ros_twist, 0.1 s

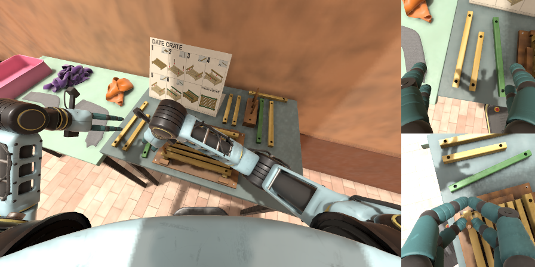R 376 163 958, 29 41 -86, 85 -53 2, 0, tips 19 -6 130, 19 6 130, -19 12 131, -19 -9 131. L 432 361 985, 56 -8 -82, -15 -99 0, 112, tips 19 66 131, 19 -66 131, -19 -66 131, -19 66 131. Base. Head 0 57. Camera 122 2 1391, 54 0 -84, 0 -100 0

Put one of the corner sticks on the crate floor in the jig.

right_twist: {linear: {x: 0.002, y: 0.003, z: -0.076}, angular: {x: 0.00, y: 0.00, z: 0.00}}
right_gripper: {position: 0.000}
right_thumb: {thumb_x: 0.000, thumb_y: 0.000, thumb_z: 0.000}
right_index: {index_x: 0.000, index_y: 0.000, index_z: 0.000}
right_middle: {middle_x: 0.000, middle_y: 0.000, middle_z: 0.000}
right_ring: {ring_x: 0.000, ring_y: 0.000, ring_z: 0.000}
left_twist: {linear: {x: 0.000, y: 0.000, z: 0.000}, angular: {x: 0.00, y: 0.00, z: 0.00}}
left_gripper: {position: 0.112}
left_thumb: {thumb_x: 0.000, thumb_y: 0.000, thumb_z: 0.000}
left_index: {index_x: 0.000, index_y: 0.000, index_z: 0.000}
left_middle: {middle_x: 0.000, middle_y: 0.000, middle_z: 0.000}
left_ring: {ring_x: 0.000, ring_y: 0.000, ring_z: 0.000}
cmd_vel: {linear: {x: 0.000, y: 0.000}, angular: {z: 0.00}}
head: {pan: 0.00, tilt: 0.00}
